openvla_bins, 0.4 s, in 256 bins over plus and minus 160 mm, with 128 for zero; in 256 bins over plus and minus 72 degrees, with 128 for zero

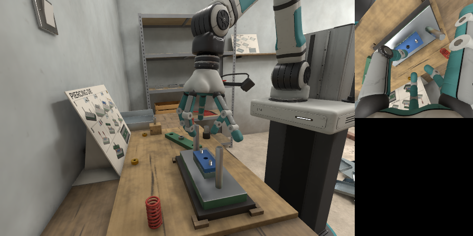R 62 29 420, -6 98 18, -98 -2 -20, 53, tips 0 -35 146, 111 -36 131, 20 28 147, -20 28 146, -109 -36 132. Base. Camera 1112, -6 -96 -26

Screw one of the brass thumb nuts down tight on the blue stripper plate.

67 113 156 108 120 169 63 128 132 128 128 128 128 127 127 128 129 125 128 128 128 128 128 128 128
